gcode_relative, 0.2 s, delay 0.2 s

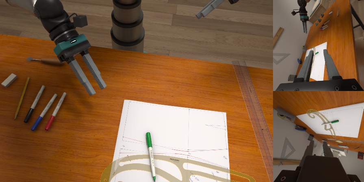R 388 -361 209, 84 3 -55, -20 94 -26, 27. L 349 49 226, 1 -93 -36, -62 28 -74, 31. Camera 762 -512 775, -45 34 -83, 58 81 1

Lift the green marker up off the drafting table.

T1 G91 G1 X19.6 Y10.6 Z-18.0 A-11.3 B4.2 C10.9 S27.3
T2 G91 G1 X3.7 Y-17.5 Z-5.6 A4.0 B-15.1 C-7.6 S30.6
